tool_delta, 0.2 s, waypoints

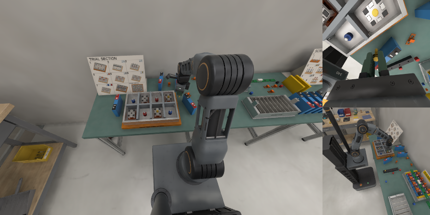R 128 548 496, 0 100 0, 36 0 93, 12. Base. Head -5 56. Camera 718, 0 83 56, 100 0 0

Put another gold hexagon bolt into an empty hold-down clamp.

R554487500500500470488 B500500500 E500499
